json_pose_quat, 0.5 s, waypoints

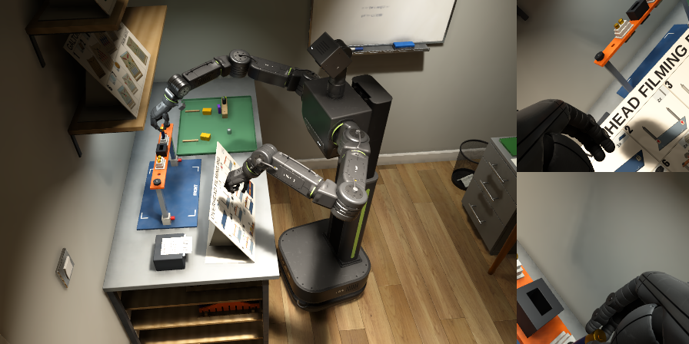R 711 -221 319, 1 -1 -100, 100 -1 1, 5, tips 12 29 104, 20 46 105, 5 48 105, -9 36 47, -18 35 43. L 511 218 319, 0 1 -100, -90 43 0, 23, tips 12 -21 105, 20 -57 106, 6 -57 106, -8 -34 55, -18 -33 50. Base. Camera 745 1220 1386, -21 -69 -69, -95 31 -2
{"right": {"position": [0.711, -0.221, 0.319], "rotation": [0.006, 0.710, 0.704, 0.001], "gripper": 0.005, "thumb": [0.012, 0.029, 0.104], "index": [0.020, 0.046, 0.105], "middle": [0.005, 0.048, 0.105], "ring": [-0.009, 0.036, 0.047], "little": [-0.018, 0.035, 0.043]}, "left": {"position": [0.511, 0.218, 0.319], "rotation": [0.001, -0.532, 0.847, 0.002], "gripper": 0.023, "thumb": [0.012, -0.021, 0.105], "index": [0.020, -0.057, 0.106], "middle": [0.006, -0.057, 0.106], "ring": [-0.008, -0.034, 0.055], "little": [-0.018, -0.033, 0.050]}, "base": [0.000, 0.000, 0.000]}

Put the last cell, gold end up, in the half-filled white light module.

{"right": {"position": [0.713, -0.221, 0.315], "rotation": [0.009, 0.710, 0.704, 0.010], "gripper": 0.000, "thumb": [0.014, 0.041, 0.100], "index": [0.019, 0.040, 0.103], "middle": [0.005, 0.041, 0.101], "ring": [-0.008, 0.035, 0.048], "little": [-0.018, 0.034, 0.044]}, "left": {"gripper": 0.024, "thumb": [0.012, -0.022, 0.105], "ring": [-0.008, -0.034, 0.054]}}
